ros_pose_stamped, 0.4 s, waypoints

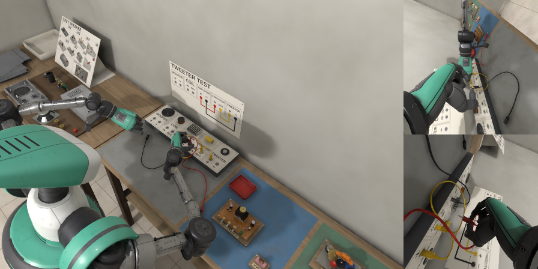R 634 70 919, 93 -10 -35, 13 99 5, 2, tips 18 34 106, 18 56 108, 6 45 63, -10 43 56, -22 42 51. L 462 221 1001, 51 0 -86, -15 99 -9, 16, tips 17 -25 107, 17 -69 107, 6 -43 74, -10 -40 66, -21 -39 59. Base. Camera 6 -599 1940, 49 47 -73, 70 -72 1
right_pose: {position: {x: 0.6340, y: 0.0704, z: 0.9194}, orientation: {x: 0.066, y: 0.818, z: -0.018, w: 0.571}}
right_gripper: {position: 0.0015}
right_thumb: {thumb_x: 0.0179, thumb_y: 0.0339, thumb_z: 0.1064}
right_index: {index_x: 0.0185, index_y: 0.0560, index_z: 0.1082}
right_middle: {middle_x: 0.0065, middle_y: 0.0450, middle_z: 0.0630}
right_ring: {ring_x: -0.0097, ring_y: 0.0427, ring_z: 0.0564}
right_little: {little_x: -0.0221, little_y: 0.0420, little_z: 0.0507}
left_pose: {position: {x: 0.4617, y: 0.2205, z: 1.0009}, orientation: {x: -0.082, y: 0.961, z: -0.024, w: 0.262}}
left_gripper: {position: 0.0158}
left_thumb: {thumb_x: 0.0169, thumb_y: -0.0254, thumb_z: 0.1065}
left_index: {index_x: 0.0170, index_y: -0.0690, index_z: 0.1074}
left_middle: {middle_x: 0.0060, middle_y: -0.0435, middle_z: 0.0744}
left_ring: {ring_x: -0.0103, ring_y: -0.0399, ring_z: 0.0660}
left_little: {little_x: -0.0212, little_y: -0.0395, little_z: 0.0594}
base: {forward: 0.0000, left: 0.0000, turn_left: 0.000}

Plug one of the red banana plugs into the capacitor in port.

right_pose: {position: {x: 0.6703, y: 0.0729, z: 0.9125}, orientation: {x: 0.053, y: 0.819, z: -0.035, w: 0.571}}
right_gripper: {position: 0.0000}
right_thumb: {thumb_x: 0.0182, thumb_y: 0.0408, thumb_z: 0.1027}
right_index: {index_x: 0.0207, index_y: 0.0480, index_z: 0.1033}
right_middle: {middle_x: 0.0065, middle_y: 0.0450, middle_z: 0.0629}
right_ring: {ring_x: -0.0098, ring_y: 0.0428, ring_z: 0.0563}
right_little: {little_x: -0.0219, little_y: 0.0420, little_z: 0.0506}
left_pose: {position: {x: 0.4617, y: 0.2204, z: 1.0010}, orientation: {x: -0.082, y: 0.961, z: -0.024, w: 0.262}}
left_gripper: {position: 0.0162}
left_thumb: {thumb_x: 0.0171, thumb_y: -0.0248, thumb_z: 0.1066}
left_index: {index_x: 0.0170, index_y: -0.0689, index_z: 0.1074}
left_middle: {middle_x: 0.0060, middle_y: -0.0437, middle_z: 0.0738}
left_ring: {ring_x: -0.0103, ring_y: -0.0398, ring_z: 0.0659}
left_little: {little_x: -0.0215, little_y: -0.0395, little_z: 0.0589}
base: {forward: 0.0000, left: -0.0002, turn_left: 0.000}
